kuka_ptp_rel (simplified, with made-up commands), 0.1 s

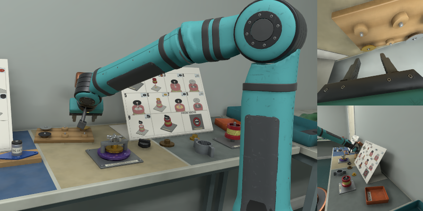R joints -31 1 116 -57 33 78, 718 276 62, 76 -8 -64, 10 99 0, 58. Camera -346 477 376, 88 -42 -22, -41 -91 10

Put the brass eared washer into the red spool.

PTP_REL {A1 0.09, A2 0.29, A3 0.39, A4 -0.94, A5 -0.42, A6 1.06}
